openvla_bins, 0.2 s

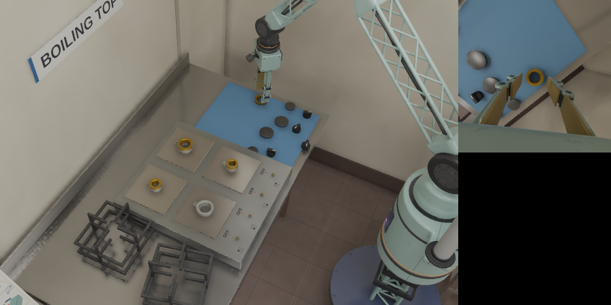R 141 -262 2136, -4 63 77, -23 -76 61, 72. Camera 2376, 3 -63 -78

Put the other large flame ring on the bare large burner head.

127 136 138 128 128 128 104
